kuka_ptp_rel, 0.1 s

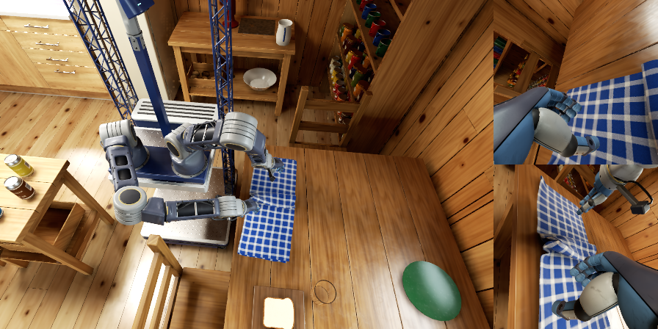R joints -23 84 74 88 -63 41 -33, 372 417 85, 0 1 -100, -66 75 0, 44, tips 13 11 105, 18 67 105, 3 68 105, -10 68 102. L joints 55 46 -37 137 10 -20 43, 152 535 84, 0 -1 -100, 66 -75 0, 44, tips 13 -11 104, 18 -67 105, 3 -68 105, -10 -68 102. Torso joints 527. Camera 866 434 1116, -59 -3 -81, -9 100 2

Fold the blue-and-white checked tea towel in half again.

R: PTP_REL {A1 0.90, A2 -2.09, A3 -2.79, A4 1.20, A5 -1.71, A6 -3.81, A7 6.45}
R: GRIP(43.9)
L: PTP_REL {A1 6.26, A2 0.10, A3 0.78, A4 2.40, A5 -8.17, A6 -7.02, A7 -2.47}
L: GRIP(44.1)
